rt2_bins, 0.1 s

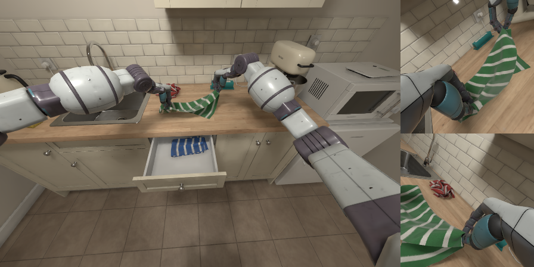R 967 -187 1050, 19 9 -98, 89 40 21, 0, tips 23 54 153, 30 74 154, 6 64 156. L 879 126 1012, 10 -4 -99, -93 36 -11, 0, tips 20 -46 154, 30 -62 155, 6 -62 153. Base. Head -5 45. Camera 196 -7 1447, 70 -6 -71, -9 -100 0

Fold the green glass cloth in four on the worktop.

0 128 129 135 130 126 128 255 128 128 128 128 128 128 128 128 128 132 131 137 127 125 124 255 128 128 128 128 128 128 128 128 128 128 128 128 128 128
